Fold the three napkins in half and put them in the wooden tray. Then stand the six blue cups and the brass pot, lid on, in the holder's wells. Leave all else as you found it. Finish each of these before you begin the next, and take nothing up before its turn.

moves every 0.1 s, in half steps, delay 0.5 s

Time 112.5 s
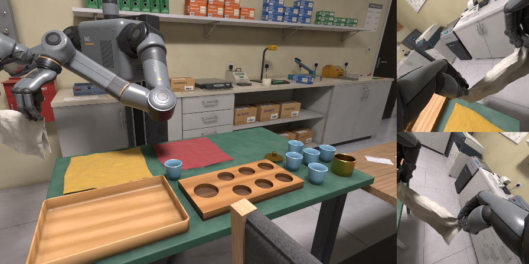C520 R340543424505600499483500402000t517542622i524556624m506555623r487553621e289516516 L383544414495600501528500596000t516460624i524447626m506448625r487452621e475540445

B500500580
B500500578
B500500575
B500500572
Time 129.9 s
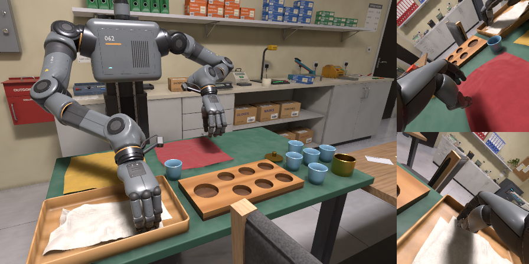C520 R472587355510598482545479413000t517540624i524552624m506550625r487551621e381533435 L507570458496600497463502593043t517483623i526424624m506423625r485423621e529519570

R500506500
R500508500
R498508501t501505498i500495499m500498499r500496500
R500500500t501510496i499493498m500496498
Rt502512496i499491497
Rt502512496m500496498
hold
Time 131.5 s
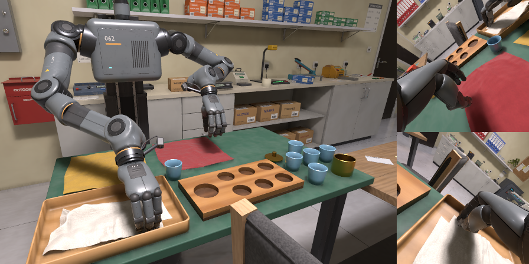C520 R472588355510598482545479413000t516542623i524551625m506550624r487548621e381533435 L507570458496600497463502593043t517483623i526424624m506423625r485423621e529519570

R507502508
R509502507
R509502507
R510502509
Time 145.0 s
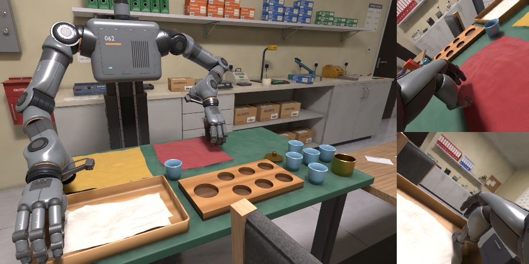C520 R432583334522584451535446423059t516509623i527584624m506585624r484585621e359544445 L510583467496600496463502593042t517482623i526424624m506424624r485423621e524520578

R497502508t500496500
R497502508
R497504508t499495500
R497504508
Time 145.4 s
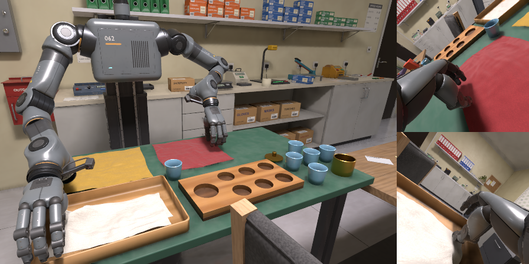C520 R431583335522584451535446423058t517511623i527584624m506585624r484585621e358544446 L510583467496600496463502593042t517482623i526424624m506424624r485423621e524520578

Rt499494500
R499502503t499493500
Rt499492500
hold
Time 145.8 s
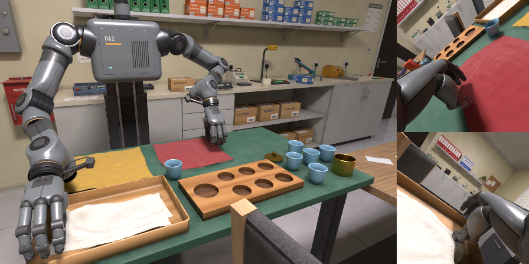C520 R431583337522584451535446423057t517511623i527584624m506585624r484585621e356545447 L510583467496600496463502593042t517482623i526424624m506424624r485423621e524520578

R500498500t500497500i500498500m500499500r500499500
R499486503t500499500i500499500m500500501r501494500
R500468504499500498500t500505500i500497500m500499500
R500452506t500504500i500497500m500496500r500497500
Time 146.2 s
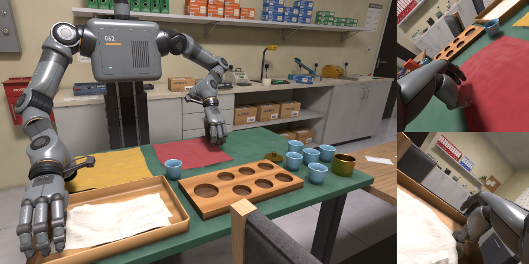C520 R431583337522584451535446423057t517511624i527584624m506585624r484585621e356545447 L510583467496600496463502593042t517482623i526424624m506424624r485423621e524520578

R503446514m500498499r500497500
R506452526501500502500m500499500r500499500
R508464536503500503500t500504500i500495500m500495500r500496500
R512472551508498503500m500495500
R517476567510498504500t500504500m500495500e465482499
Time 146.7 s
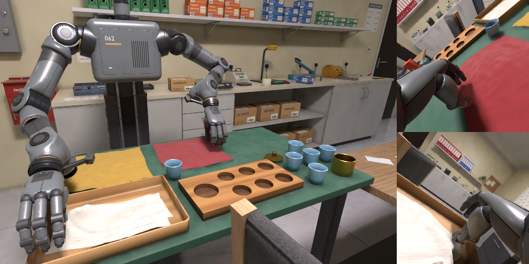C520 R431579338523584451534446423055t517512624i527582624m506584625r484580621e352543446 L510583467496600497463502593042t517482623i526424624m506424624r485423621e524520578

R522480580513498505500t500503500m500499500
R525482587516496507500t500499500m500499500
R528484594518496508500t500502500i500498500
R529488598518498508500t500501500i500499500
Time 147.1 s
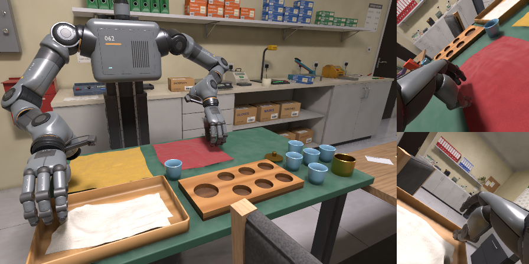C520 R432569345522585452535447423048t517515624i526579624m506580624r485578621e345540446 L510583467496600497463502593042t517482623i526424624m506424624r485423621e524520578

R530490596516498507500t500501500m500499500
R532492593516498507500i500501500
R530496589516498507500e513508501
R532498584513498505500e517510499
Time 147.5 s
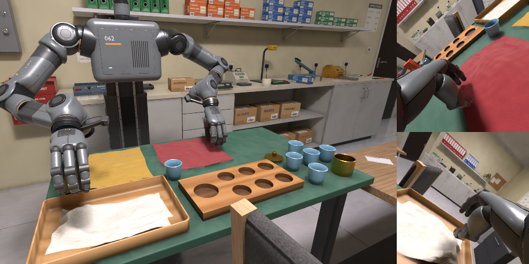C520 R437565363519590461539457418043t517517624i526576624m506577624r485576621e340538446 L510583467496600497463502593042t517482623i526424624m506424624r485423621e524520578

R535500581510498504500
R538502582512498504500
R540504583512498504500
R544504586510498504500
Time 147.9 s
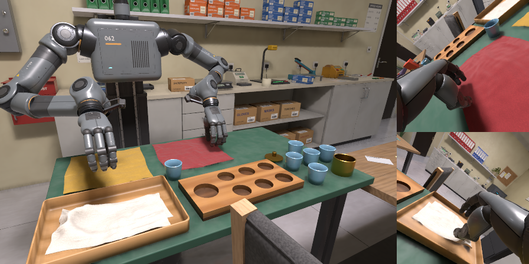C520 R443563384515595473542469414041t517518624i526576624m506576624r485576621e342540448 L510583467496600497463502593042t517482623i526424624m506424624r485423621e524520578

R543506584510498504500
R542508582510498504500e548516506
R542510580510498503500e547514509
R539512575510498503500e547516513
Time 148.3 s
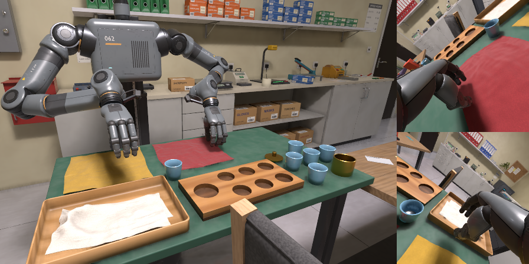C520 R451563403513597482543478413042t517518624i526576624m506576624r485576621e349544449 L510583467496600497463502593042t517482623i526424624m506424624r485423621e524520578

R533514571510500503500e544516517
R527516567510500503500
R522520558508498503500
R515528552506498504500
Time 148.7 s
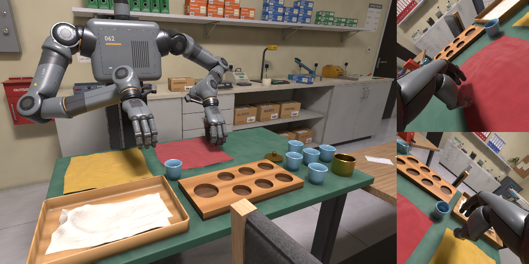C520 R460565422510599489545486412042t517518624i526576624m506576624r485576621e359548451 L510583467496600497463502593042t517482623i526424624m506424624r485423621e524520578

R509544544505500502500
R506560536504500500500
R502560527503500501500
R499550518503500501500e490504508
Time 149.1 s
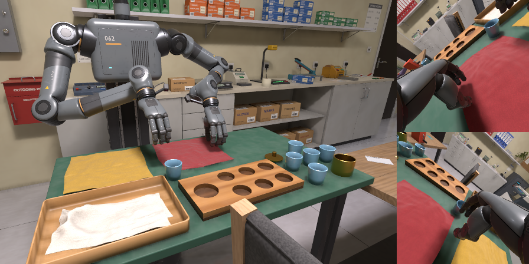C520 R467568437508600496546493411042t517518624i526576624m506576624r485576621e367552455 L510583467496600496463502593042t517482623i526424624m506424624r485423621e524520578

R499528509
R499510503
hold
hold
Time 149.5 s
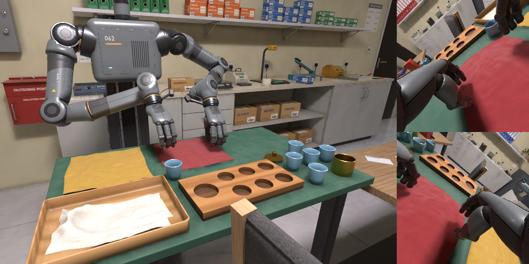C520 R469579447506600499546496411042t517518624i526576624m506576624r485576621e367554460 L510583467496600496463502593042t517482623i526424624m506424624r485423621e524520578

R502506499 L500510500
R502514499 L500518500
R502516499 L500522500
R499514498 L500520500
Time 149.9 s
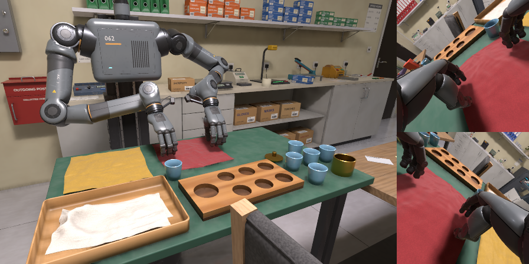C520 R469584449506600500546498411042t517518624i526576624m506576624r485576621e366554460 L510583467496600496463502593042t517482623i526424624m506424624r485423621e524520578

R499510498 L498512501
hold
hold
hold
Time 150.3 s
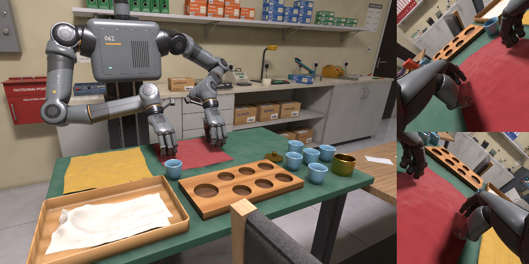C520 R469586449506600500546498411042t517518624i526576624m506576624r485576621e366555461 L510586467496600497463502593042t517482623i526424624m506424624r485423621e523522578

L500502500
R500502500
R500504500 L500504500
R500504500 L499504498
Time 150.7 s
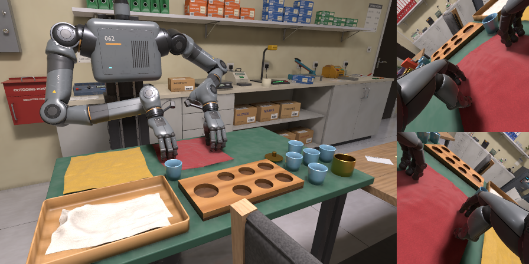C520 R469588448506600500546497411042t517518624i526576624m506576624r485576621e366555461 L510588467496600497463502593042t517482623i526424624m506424624r485423621e522523578

R501504502 L499504498
R500506500 L500504500
R500506500t500499500
hold
Lt501500500
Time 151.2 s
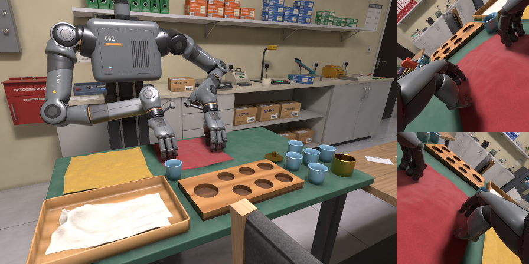C520 R469588448506600500546497411042t517518624i526576624m506576624r485576621e366555461 L510588467496600496463502593042t516483623i526424624m506424624r485423621e522523578

Rt501499500
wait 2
Rt501501500r500496500 Lt501499500r500504500
Rt501505500i500497500m500499500r500495500 Lt501495500i500502500m500501500r501506500
R499506498t501501500i500500501m500500501r500497500 L502504499t501491499i500505500m500503500
Rt501505500i500498500m500499500r500497500 Lt501489499i500505500
Rt501500500i500499500r500503500 Lt501489499i500505500m500503500
R501504497i500499500m500499500 L502504495t501493499m500503499r500502500
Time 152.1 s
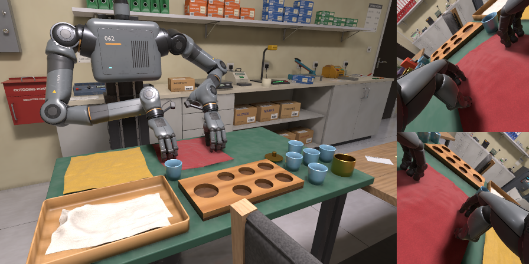C520 R470589448506600501546498411041t516518623i526576624m506576624r485576621e366555461 L509589467496600497463502593042t516483623i526424624m506424624r485424621e522523578

Rt501502500i500499500r500499500 Lm500503500r500503500
R500504496t501506500i500497500m500498500r500495500 L501504497t500498500m500503500r500504500
Rt501510499i500495499m500497499 L501504497t500499500m500501500
R502506495t501512498i500494499 Lm500501500r500502500
